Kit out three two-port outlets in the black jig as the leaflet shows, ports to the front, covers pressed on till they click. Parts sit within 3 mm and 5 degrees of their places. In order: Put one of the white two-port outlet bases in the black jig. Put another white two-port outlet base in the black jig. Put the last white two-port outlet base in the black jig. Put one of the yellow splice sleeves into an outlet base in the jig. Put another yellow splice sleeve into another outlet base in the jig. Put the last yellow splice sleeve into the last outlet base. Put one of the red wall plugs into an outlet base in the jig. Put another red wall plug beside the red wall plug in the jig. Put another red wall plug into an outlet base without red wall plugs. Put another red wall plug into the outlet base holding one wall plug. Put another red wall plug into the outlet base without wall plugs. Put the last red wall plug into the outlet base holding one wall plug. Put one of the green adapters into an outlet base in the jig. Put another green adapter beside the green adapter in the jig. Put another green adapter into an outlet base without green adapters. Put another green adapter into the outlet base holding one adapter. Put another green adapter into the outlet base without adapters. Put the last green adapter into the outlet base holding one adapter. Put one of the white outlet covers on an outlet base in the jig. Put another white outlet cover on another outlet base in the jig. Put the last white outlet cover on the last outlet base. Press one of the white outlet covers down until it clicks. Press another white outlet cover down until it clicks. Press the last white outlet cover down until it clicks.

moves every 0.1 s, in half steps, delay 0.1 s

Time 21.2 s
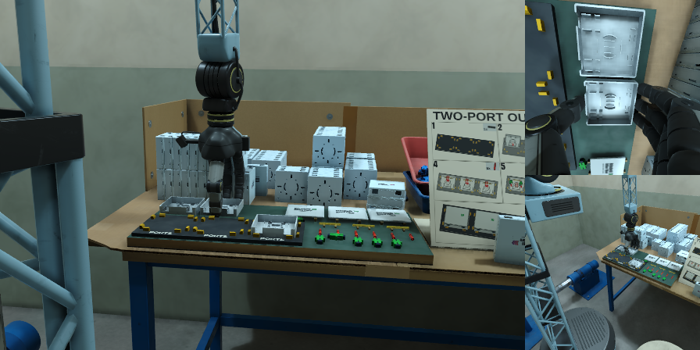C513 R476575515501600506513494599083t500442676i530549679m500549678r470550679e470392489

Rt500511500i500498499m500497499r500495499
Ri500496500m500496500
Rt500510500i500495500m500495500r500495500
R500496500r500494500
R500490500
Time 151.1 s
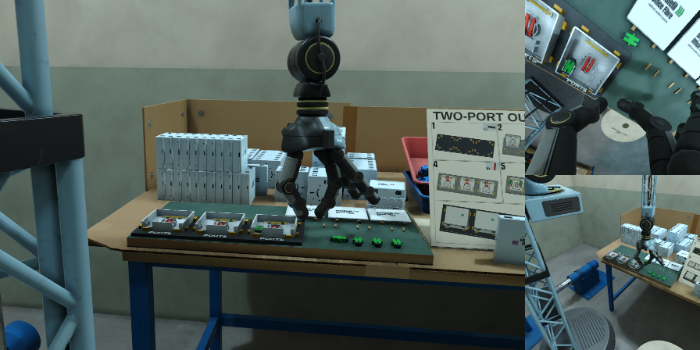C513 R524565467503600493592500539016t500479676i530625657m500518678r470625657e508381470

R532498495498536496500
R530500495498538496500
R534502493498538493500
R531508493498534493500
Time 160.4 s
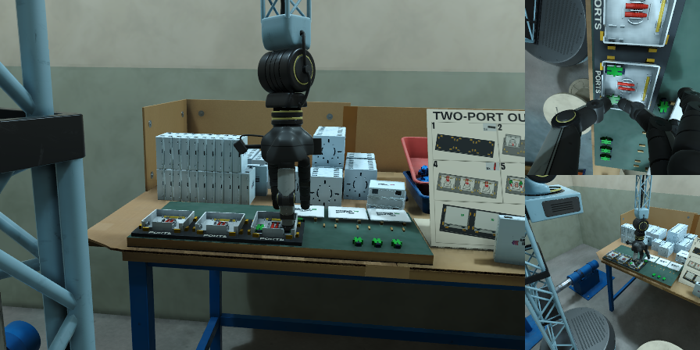C513 R512570469506599491512508599011t500486676i530612667m500520679r470612667e501386476

R499502499498500496500
R504500498500500506500
hold
hold
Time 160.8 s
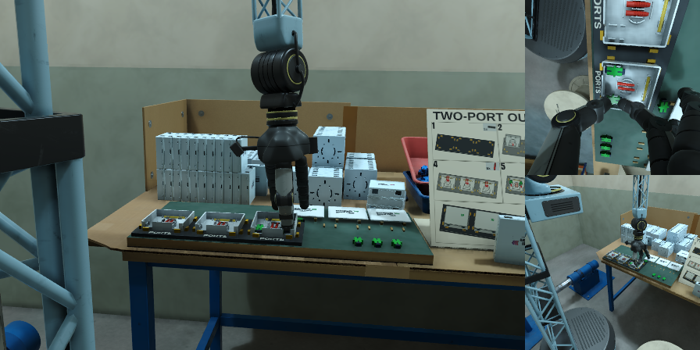C513 R512570469507599491512509599011t500486676i530612667m500520679r470612667e495386479

hold
hold
hold
hold
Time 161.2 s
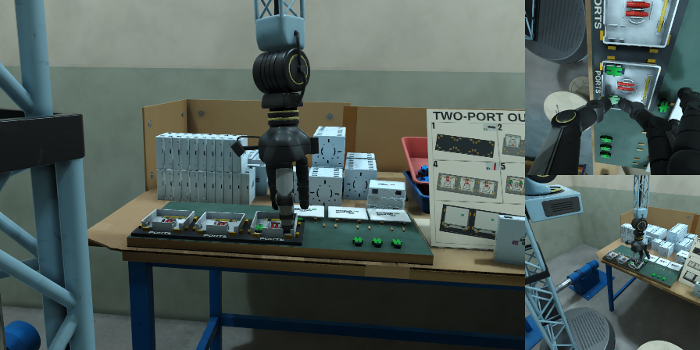C513 R512570469507599491511509599011t500486676i530612667m500520679r470612667e497386478

hold
R500500500500502503500i500501500m500495498
Rt500499500i500505496m500496499r500505496
Rt500495500i500510493m500498499r500510492
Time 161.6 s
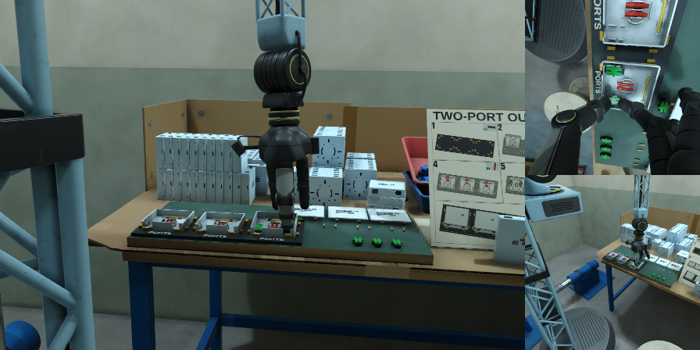C513 R512570469506599491512509599011t500486676i530613666m500520679r470612667e497386478

Rt500494500i500511491m500499500r500512491
R500502500t500493500
Rt500493500i500503497
Rt500493501i500505496
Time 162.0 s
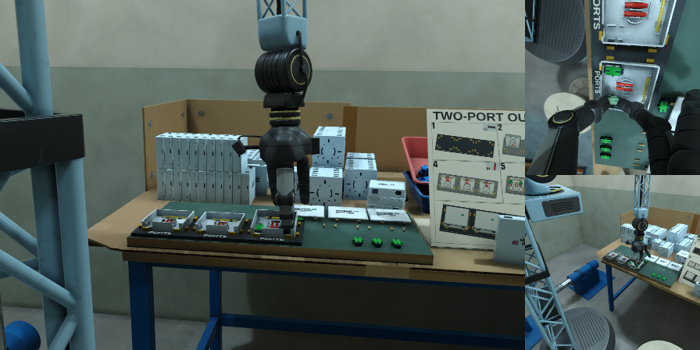C513 R512570469505599491512509599012t500483675i530621660m500519678r470624657e498386478

Rt500493501i500505496
R499498499t500493502
R500494497
R500488497t500494502m500500499
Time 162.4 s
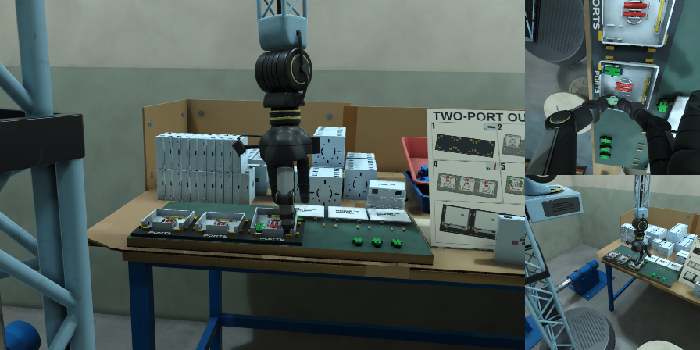C513 R512570469505599491512509599016t500480675i530624657m500519678r470625657e498386478

R500482500t500498501
R503478500t500502500
R507482498t500503500
R523488497501500501500t500503500m500500501
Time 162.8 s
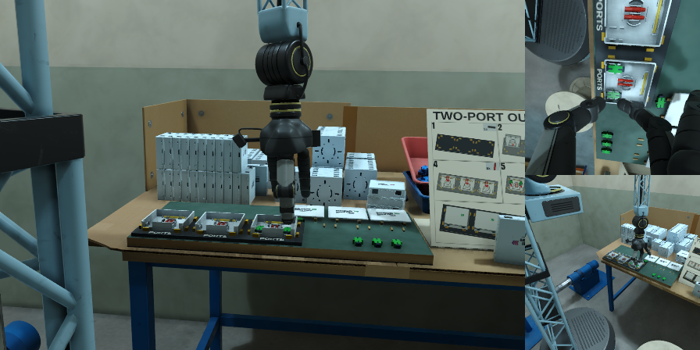C513 R512566469505599491512509599018t500477676i530624658m500518677r470625657e498382477

R542496493504500504500
R565500487506500505500
R584500483507502504500
R594502482507502504500
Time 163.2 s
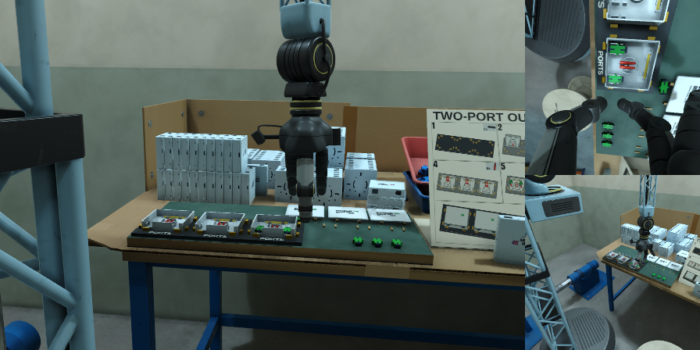C513 R523565467503600494512506599016t500479676i530624658m500519678r470625657e508381470

R591506482507502504500
R583510482506502505500
R568516487507502504500
R544520492
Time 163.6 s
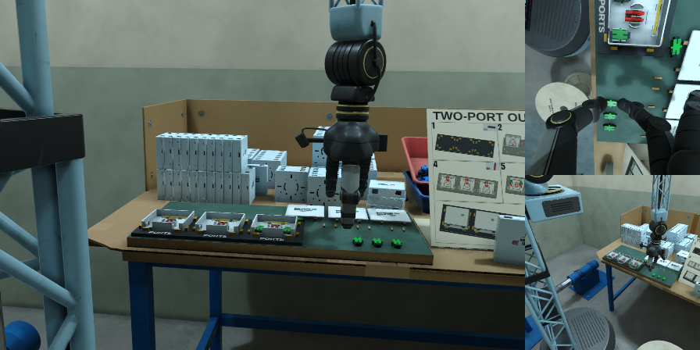C513 R542567463499600498513502599016t500479676i530624658m500518678r470625657e527382456

R521516495
R506510500501500501500
hold
hold
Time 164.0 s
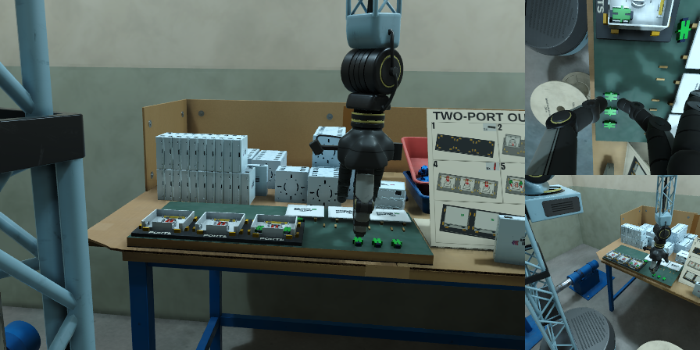C513 R546570462498600500514501599016t500479676i530624658m500518678r470625657e534386450

hold
hold
hold
Rm500501500
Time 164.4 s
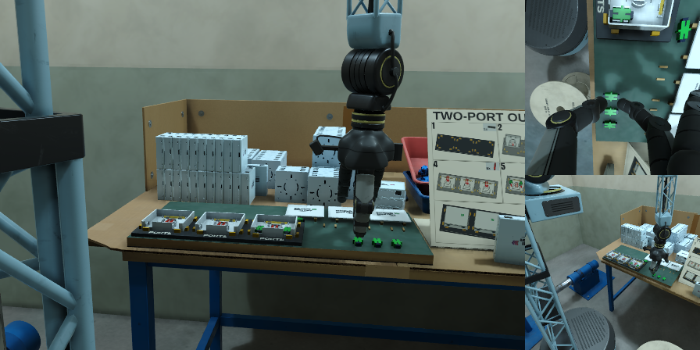C513 R546570462498600500514500599016t500479676i530624658m500518678r470625657e534386450

R499504501500500497500t500498500m500502500
R496508502
R496510502
R499510499
